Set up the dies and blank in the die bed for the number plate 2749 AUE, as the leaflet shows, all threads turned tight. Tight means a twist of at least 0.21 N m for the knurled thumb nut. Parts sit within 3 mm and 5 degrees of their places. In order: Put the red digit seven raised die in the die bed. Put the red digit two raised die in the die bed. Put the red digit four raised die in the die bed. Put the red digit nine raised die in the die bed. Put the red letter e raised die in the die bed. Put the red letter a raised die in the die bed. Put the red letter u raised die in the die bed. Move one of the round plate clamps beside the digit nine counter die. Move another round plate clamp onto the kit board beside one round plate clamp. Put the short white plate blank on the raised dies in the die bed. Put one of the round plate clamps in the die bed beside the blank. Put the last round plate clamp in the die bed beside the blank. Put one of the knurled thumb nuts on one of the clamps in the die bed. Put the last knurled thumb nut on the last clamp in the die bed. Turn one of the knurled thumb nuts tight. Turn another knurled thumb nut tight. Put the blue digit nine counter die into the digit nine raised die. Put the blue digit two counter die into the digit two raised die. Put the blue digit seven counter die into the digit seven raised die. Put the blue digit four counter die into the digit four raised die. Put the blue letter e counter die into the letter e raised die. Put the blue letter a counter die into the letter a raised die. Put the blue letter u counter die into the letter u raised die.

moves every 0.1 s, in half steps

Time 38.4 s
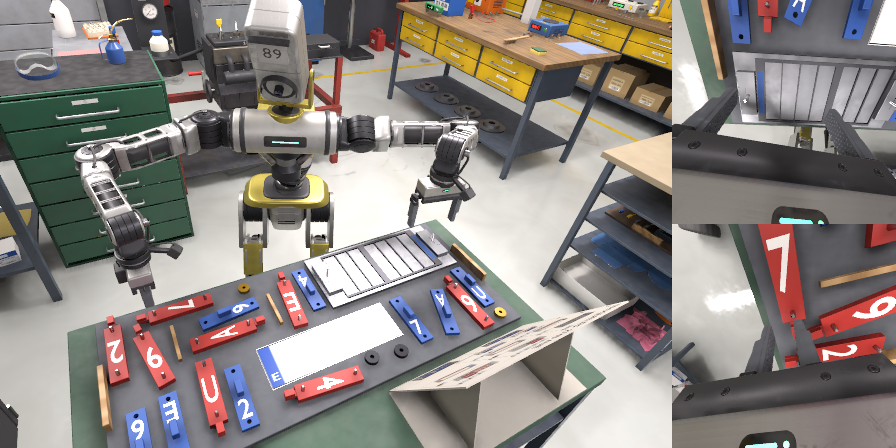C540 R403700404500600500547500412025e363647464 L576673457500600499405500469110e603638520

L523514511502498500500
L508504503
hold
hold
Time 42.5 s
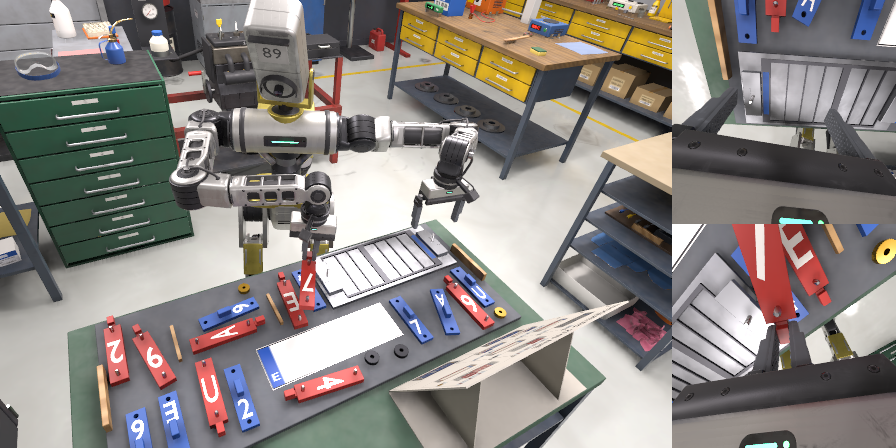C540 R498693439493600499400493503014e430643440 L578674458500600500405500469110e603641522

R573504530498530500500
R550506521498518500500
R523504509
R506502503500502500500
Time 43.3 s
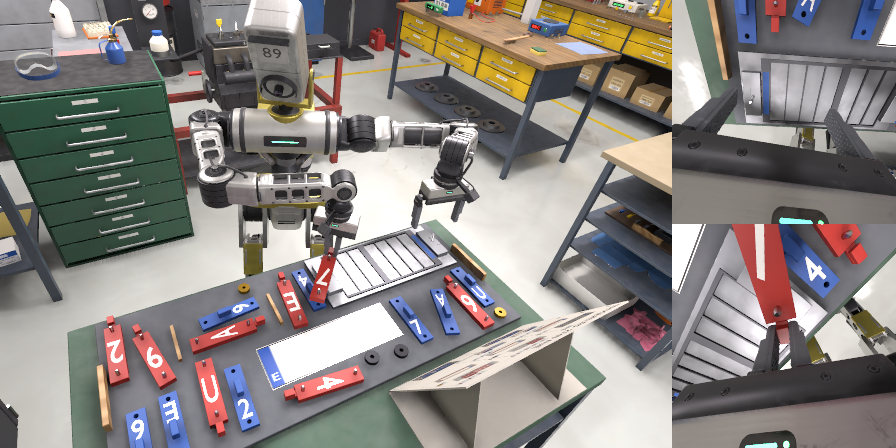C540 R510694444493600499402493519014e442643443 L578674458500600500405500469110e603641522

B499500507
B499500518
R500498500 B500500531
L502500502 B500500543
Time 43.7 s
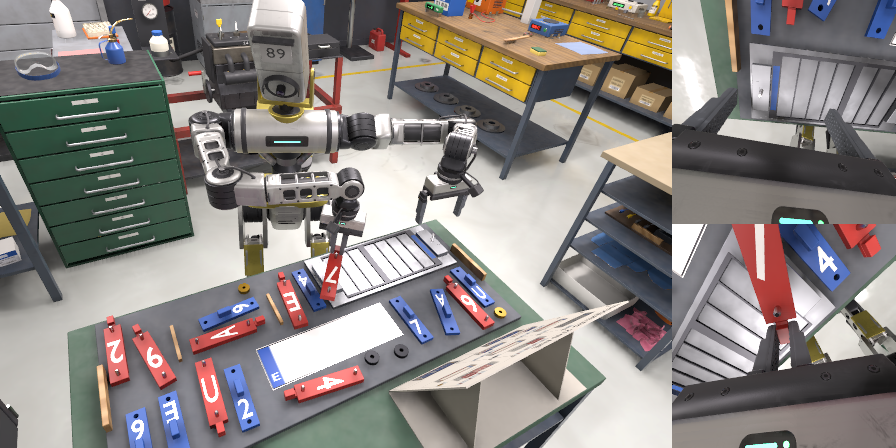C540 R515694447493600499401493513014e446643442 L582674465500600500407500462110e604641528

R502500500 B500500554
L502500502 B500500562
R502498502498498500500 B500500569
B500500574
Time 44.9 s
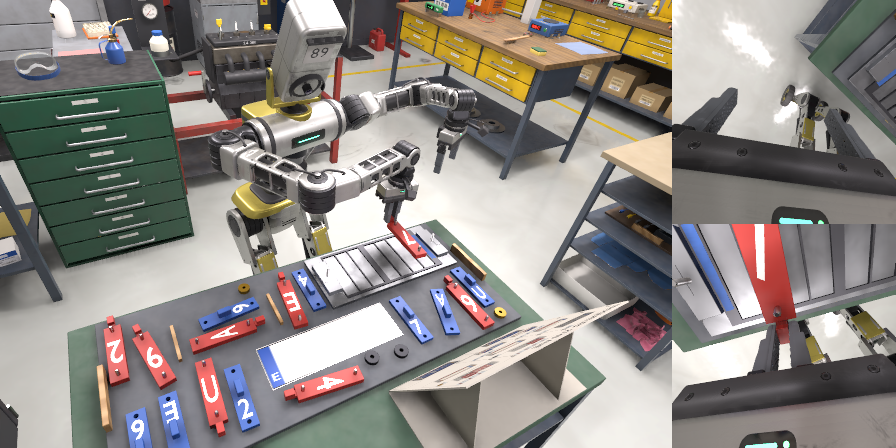C540 R554694484495600495410493456014e499643442 L600674536500600500443499418110e583642601

B500500520
R500500498500502500500 L500500498
R500500498
L498500498
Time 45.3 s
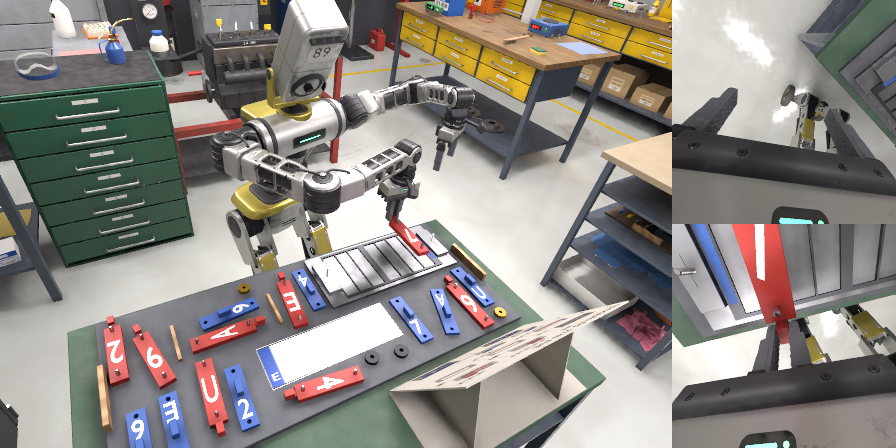C540 R555694486495600495411493455014e502643443 L600674539500600500445500417110e581641605

hold
hold
R500502500
R498510500
R498520498500498500500
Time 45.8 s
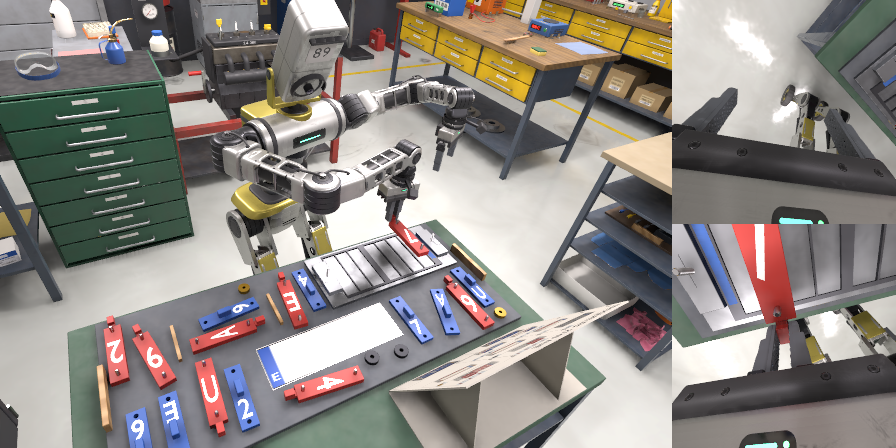C540 R555695486495600495411493455014e502644443 L600674539500600500445500417110e581641605

R498530498
R500536500
R500532500
R500526500
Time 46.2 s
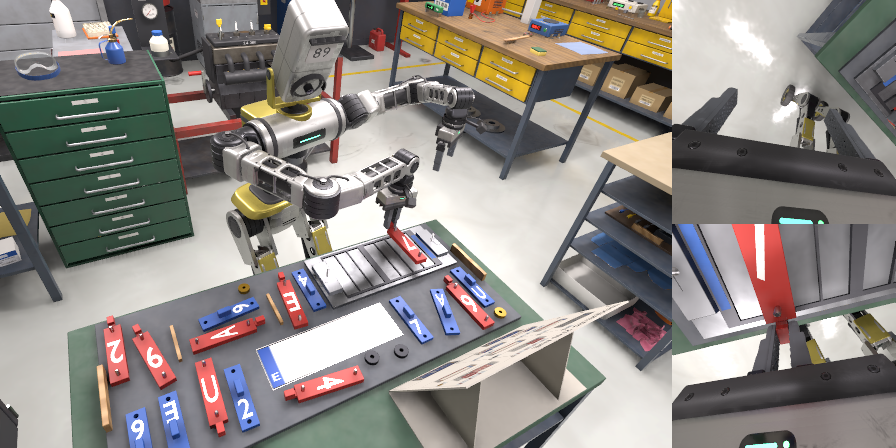C540 R555702486495600495412493454014e502647443 L600674539500600500445500417110e581641605

R500522500
R500520500
R500516500
R502512500
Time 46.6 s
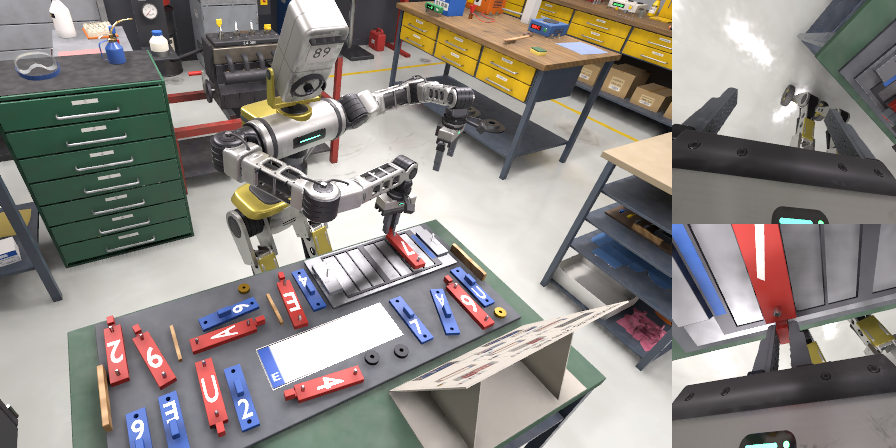C540 R555707486495600495411493454014e502650443 L600674539500600500445500417110e581641605

R502508500
R502504502
R501500504
R501500506
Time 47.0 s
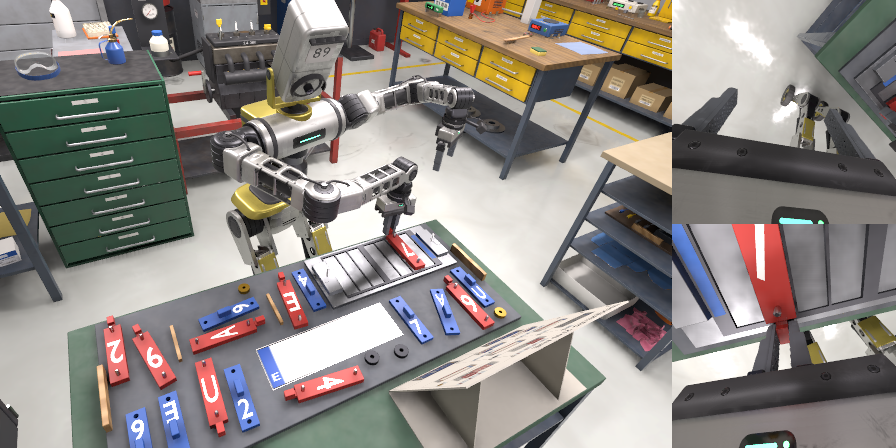C540 R555708486495600495411493454014e502650443 L600674539500600500445500417110e581641605

R501500504501500496500
R500500502505500495500
R500502502507498493500
R500504502507498491500
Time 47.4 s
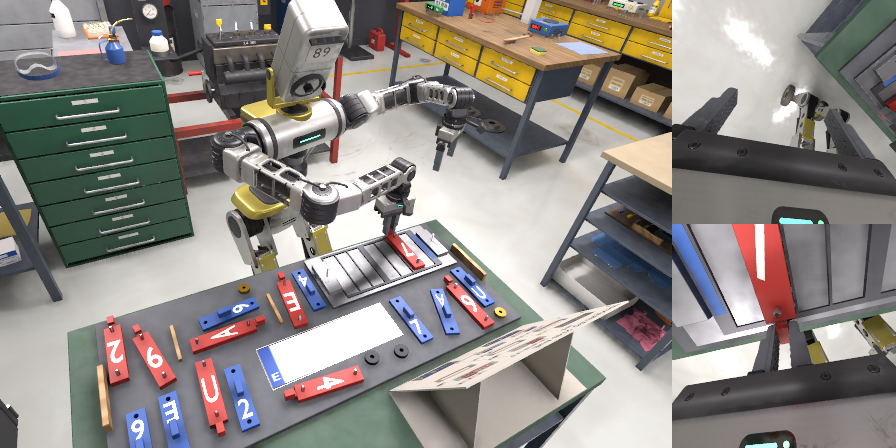C540 R555708486498600498411497454014e501651441 L600674539500600500445500417110e581641605

R500504500505500495500
R500502498
hold
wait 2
R500500500
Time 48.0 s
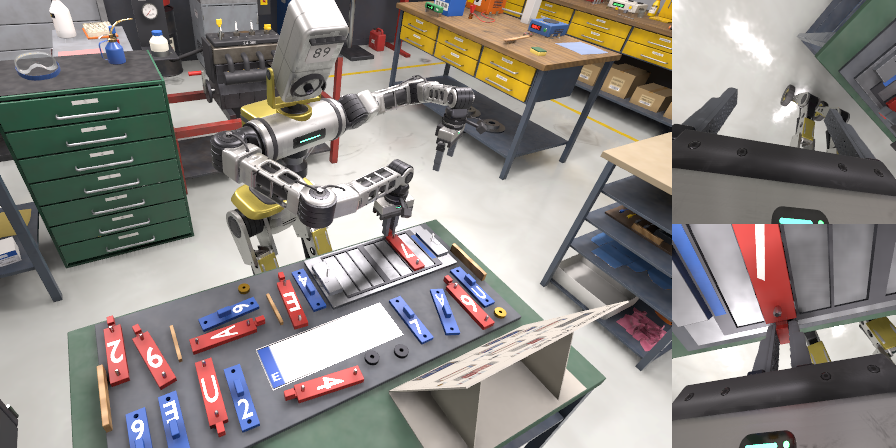C540 R555709486500600500411500454014e499652440 L600674539500600500445500417110e581641605

R500502500502500500510
R500502500502500500508
R500500500500500500500
hold
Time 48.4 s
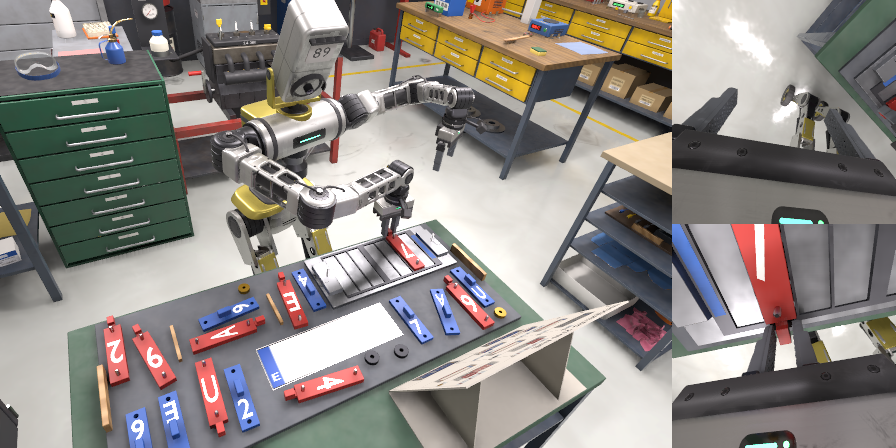C540 R555709486500600500411501454022e499652440 L600674539500600500445500417110e581641605

R498496500
R496472497
R491446493
R465434477
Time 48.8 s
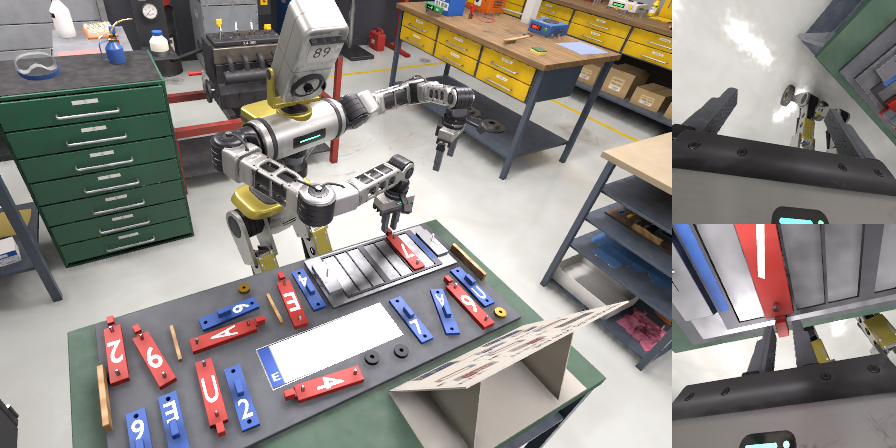C540 R554703485501600500411501454022e499649439 L600674539500600500445500417110e581641605

R435438457500500500503
R411458440
R398478428
R395490424
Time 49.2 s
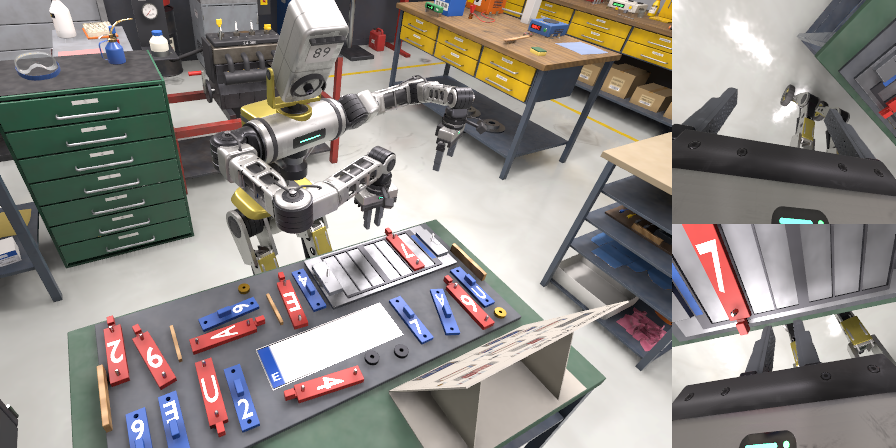C540 R537693474501600500411501454025e484644424 L600674539500600500445500417110e581641605

R393496423
R391500425
R391502425
R391502425
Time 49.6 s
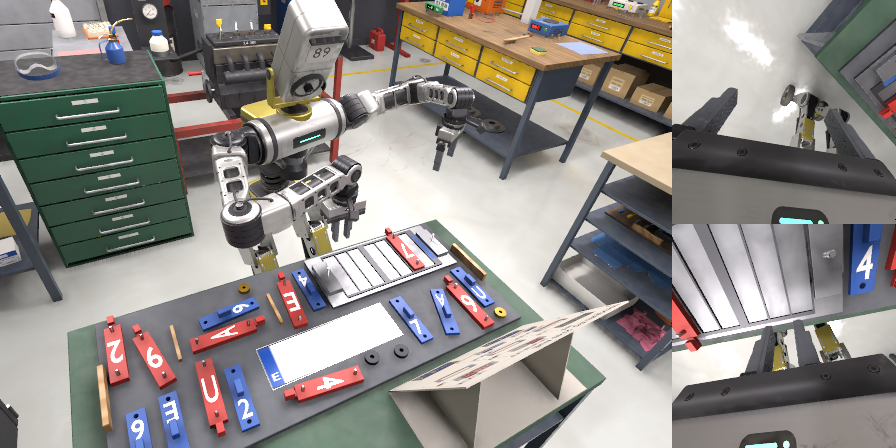C540 R514692457502600500411501454025e457645412 L600674539500600500445500417110e581641605

R391502425
R389502427
R388502429
R386502431
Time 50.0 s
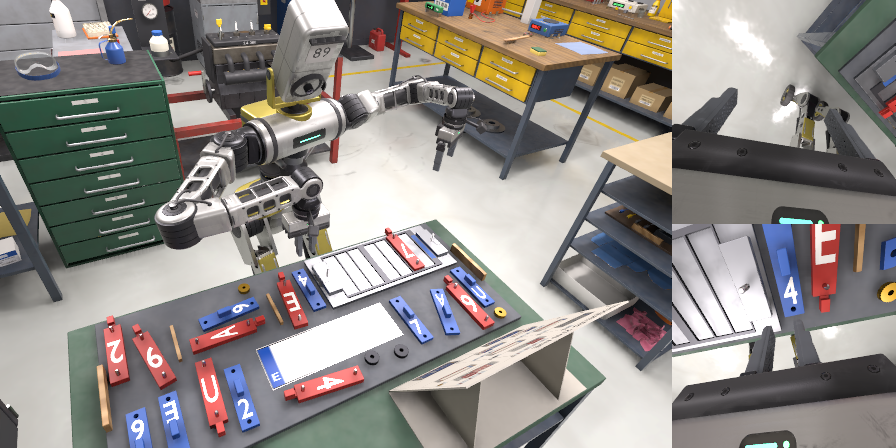C540 R490693441501600500411501454025e424646411 L600674539500600500445500417110e581641605

R386500435
R383500438
R383500440
R382502442
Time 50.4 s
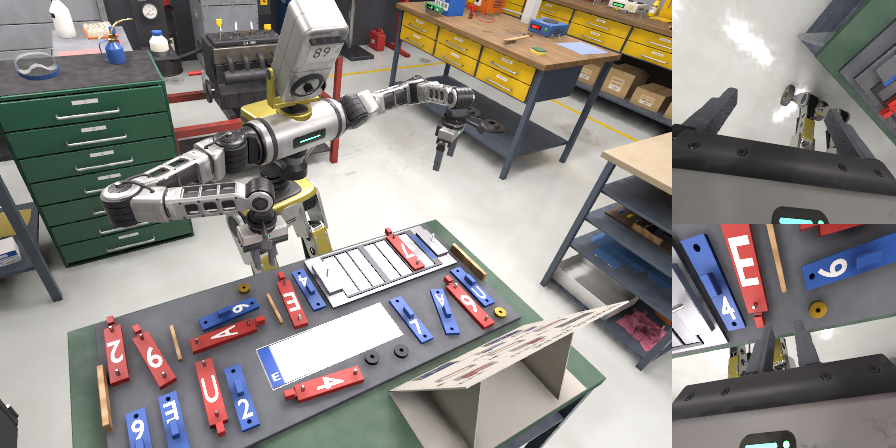C540 R465693428501600500411501454025e393644426 L600674539500600500445500417110e581641605

R382500444500500502500
R380500448e418492600
R377500452e437494599
R379500454e452498589
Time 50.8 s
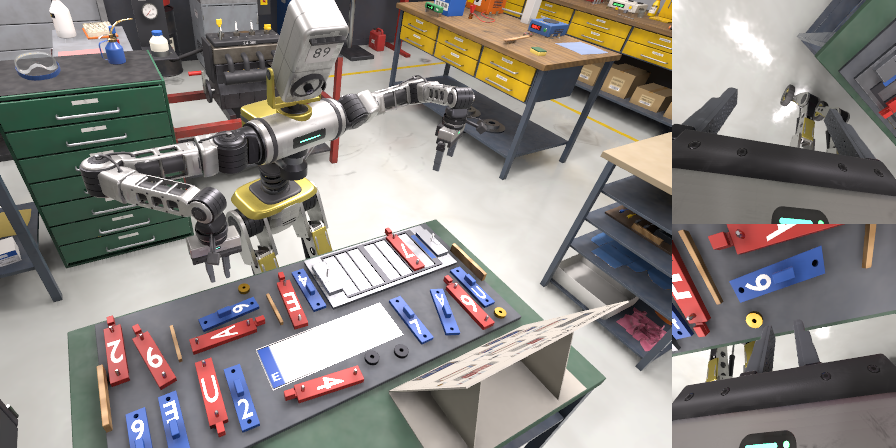C540 R439693416501600501411501454025e374642448 L600674539500600500445500417110e581641605

R379500454
R379502454
R377504456
R377506454e489498537
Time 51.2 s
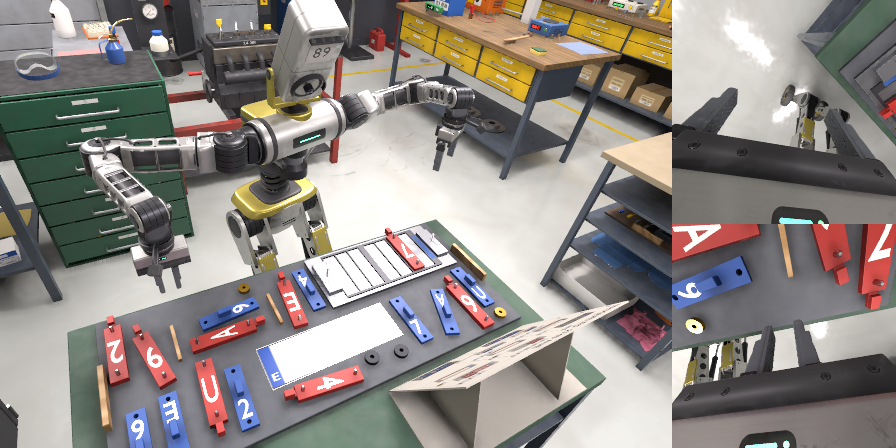C540 R413693406501600501411501454025e368640463 L600674539500600500445500417110e581641605

R379510454e493506523
R387516455e496506512
R400522461e500502500
R427528470
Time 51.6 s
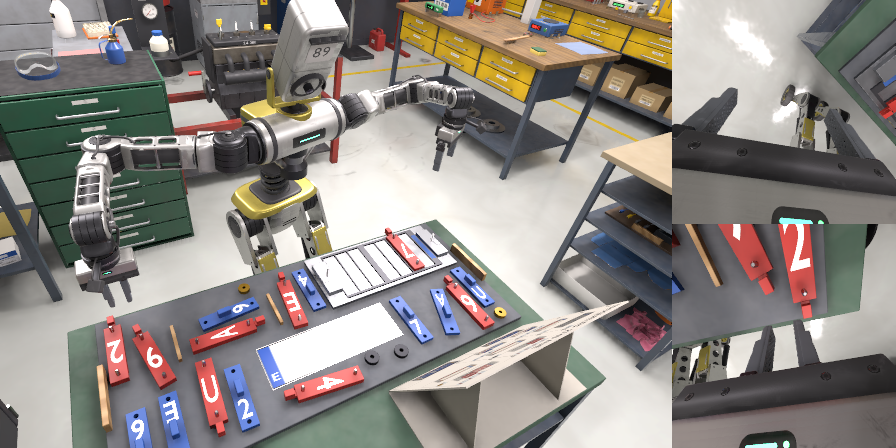C540 R388696397501600501411501454025e368641466 L600674539500600500445500417110e581641605

R454526478
R479516487
hold
hold
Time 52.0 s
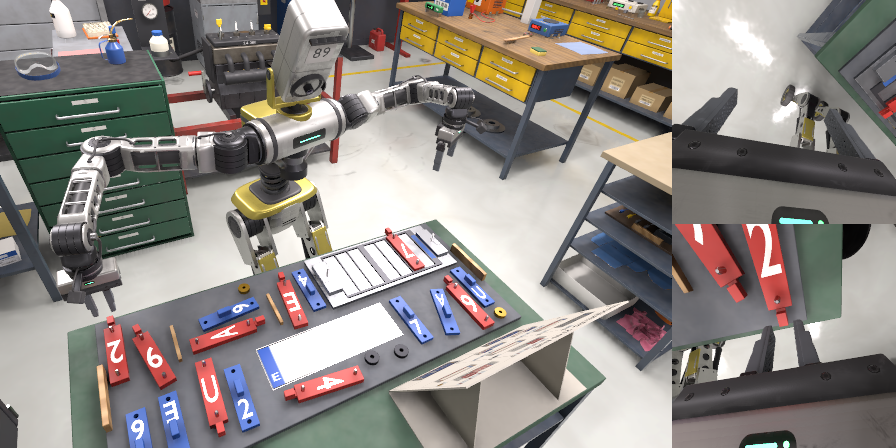C540 R382700394500600500411501454025e368641465 L600674539500600500445500417110e581641605

hold
hold
hold
R502514500
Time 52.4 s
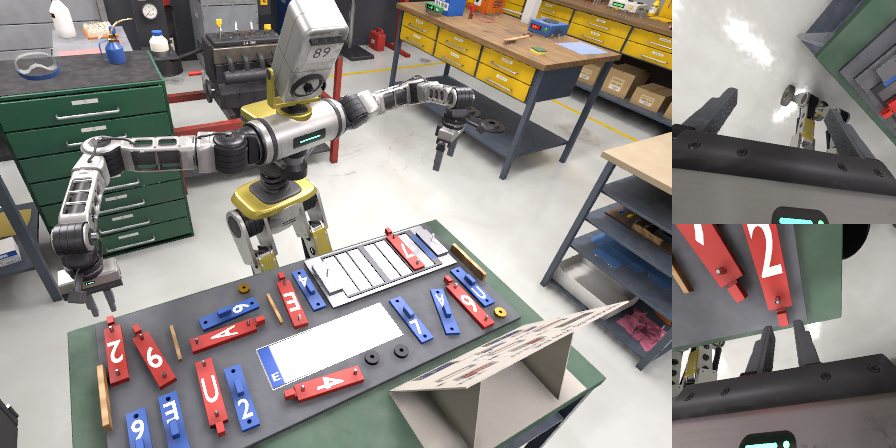C540 R382700394500600500411500454025e368641465 L600674539500600500445500417110e581641605

R502528500
R502536502
R500540502
R500538502
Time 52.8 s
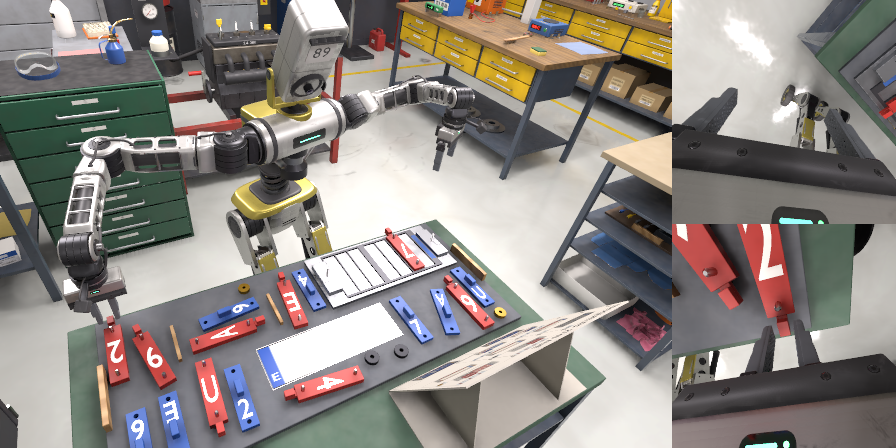C540 R382708394500600500411500454025e368642464 L600674539500600500445500417110e581641605

R502532500e500508498
R502518500e500506500
R500506500498500500500e500502500
Re497504504
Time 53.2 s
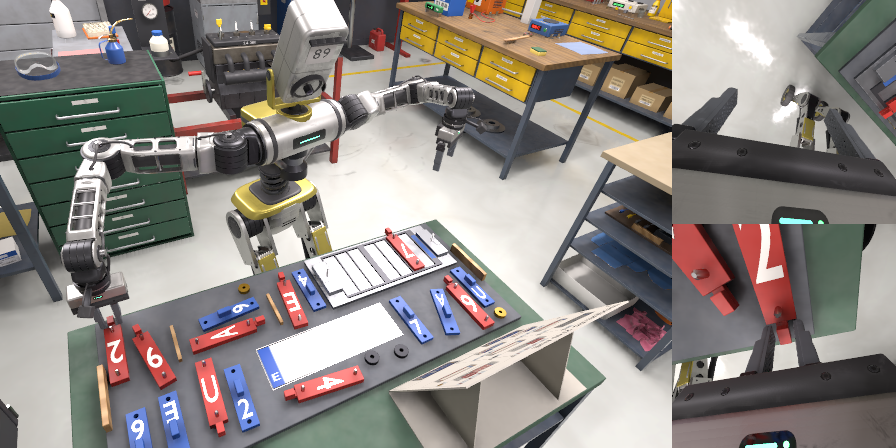C540 R382712395500600500411500454025e368643464 L600674539500600500445500417110e581641604

R500498500500502500475
R500500500
hold
hold
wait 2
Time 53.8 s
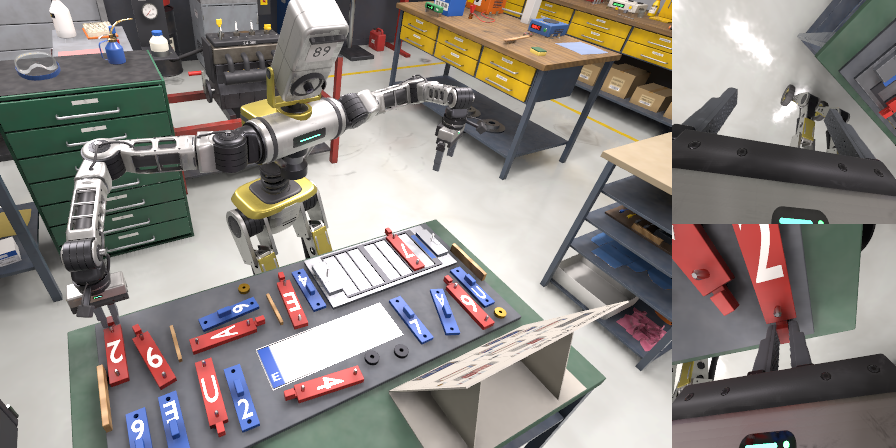C540 R382711395500600500411500454014e368643464 L600674539500600500445500417110e581641605

R504474503
R511444506
R534424515
R563424526
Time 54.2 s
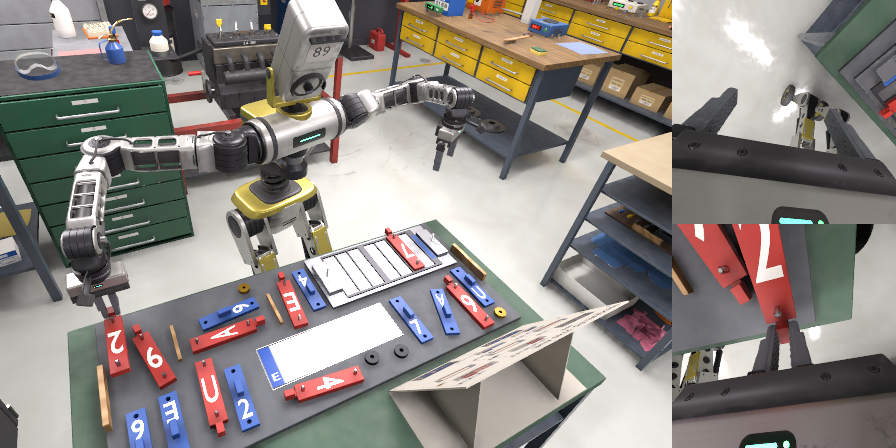C540 R386701396500600500411500454014e368641466 L600674539500600500445500417110e581641605

R592446536e499498504
R611470543500498500500e501504496
R621486544e505504480
R623492544498500500500e511500465
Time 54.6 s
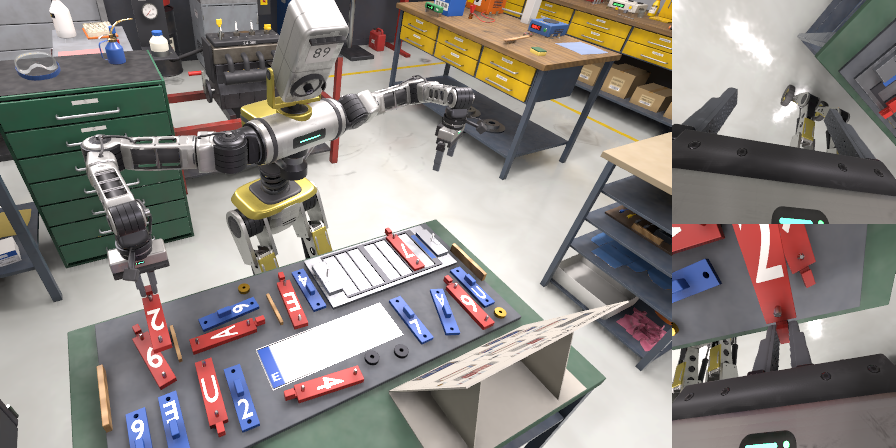C540 R408693405499600499411499454014e368641465 L600674539500600500445500417110e581641605

R625498545e517502450
R625500547500500500500e523506434
R625500545500500500500e533506420
R623500544e548504407
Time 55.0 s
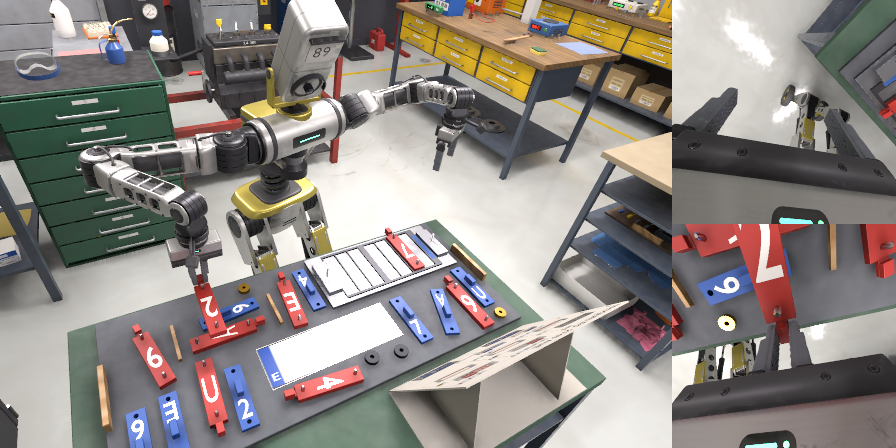C540 R435693415498600499411497454014e373642451 L600674539500600500445500417110e581641605

R623500546498500500500e562510397
R623500550
R620500552
R618500554500500500500
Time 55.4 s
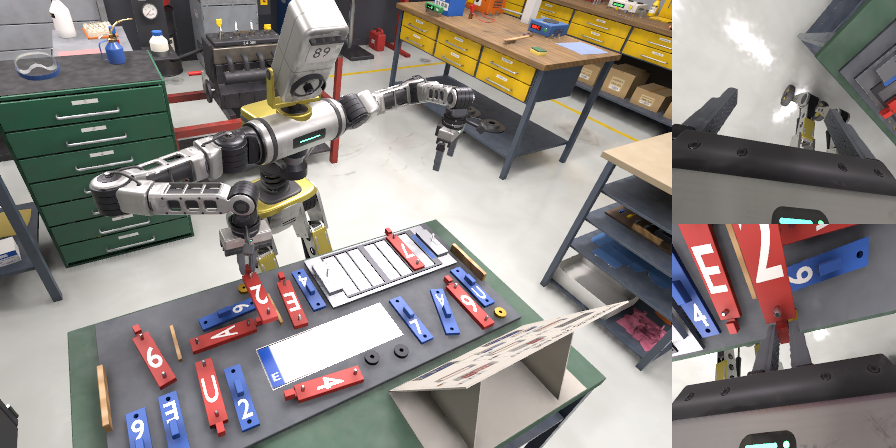C540 R461693426497600498411496454014e391644428 L600674539500600500445500417110e581641605

R618500556
R618500558498500500500e647508426 Le502500500
R617500562e653502443
R615500563498500500500
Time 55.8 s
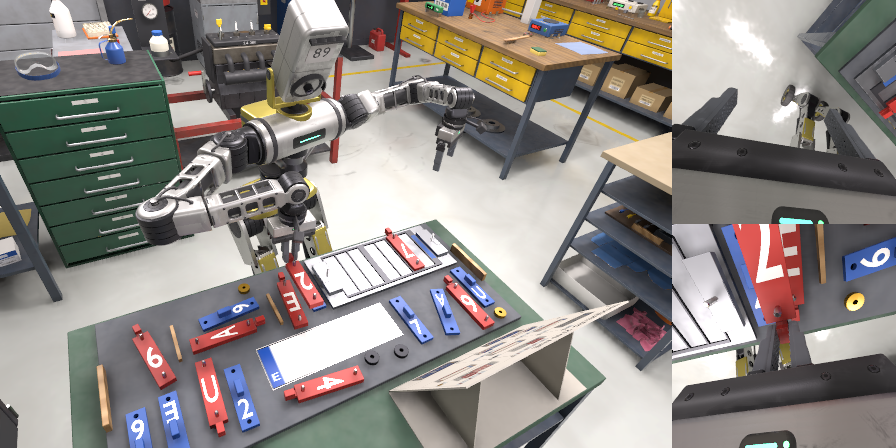C540 R486693438496600497411495454014e423646412 L600674539500600500445500417110e581641604

R612500567
R610498569
R610498571498500500500
R609500573
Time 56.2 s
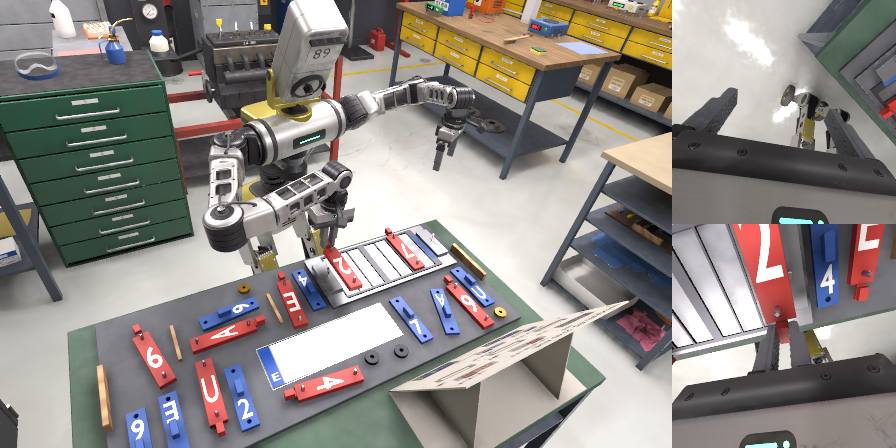C540 R510693453495600496411494454014e457646411 L600674539500600500445500417110e581641604

R609500575
R607500573
R607500573
R609500573498500500500
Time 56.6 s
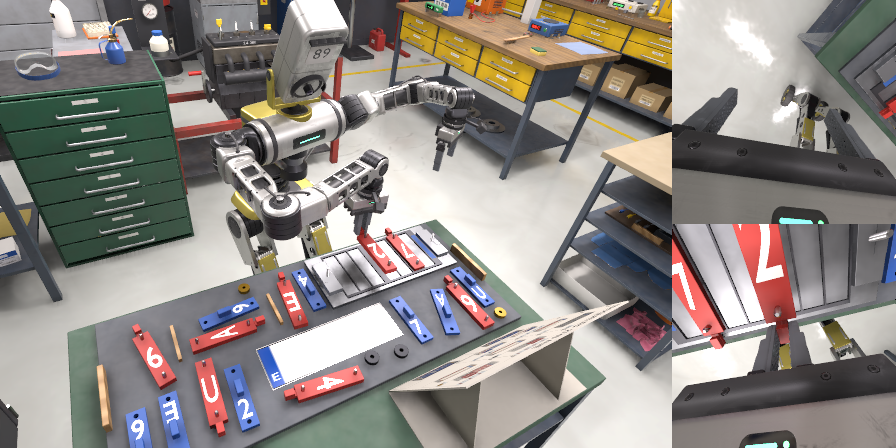C540 R533693470495600496411493454014e483646424 L600674539500600500445500417110e581641604

R609502573
R607504573
R602508568
R589516558
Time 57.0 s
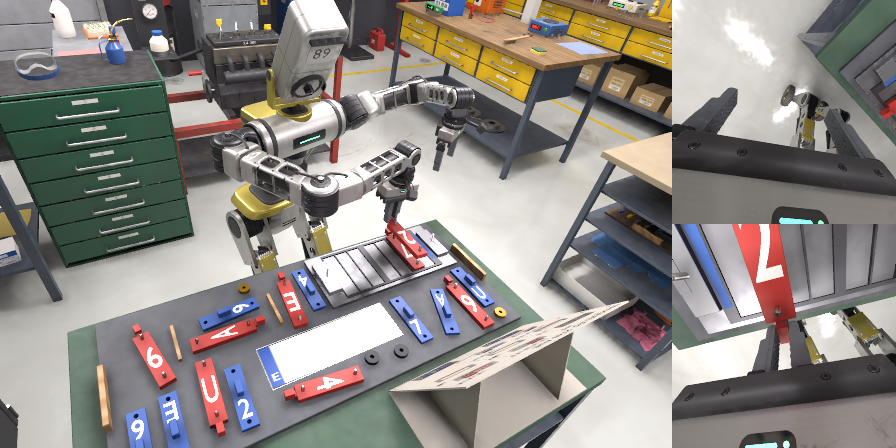C540 R556695486494600495411492454014e503645444 L600674539500600500445500417110e581641604

R558528534498498498500
R525538511
R506526499
R503510496
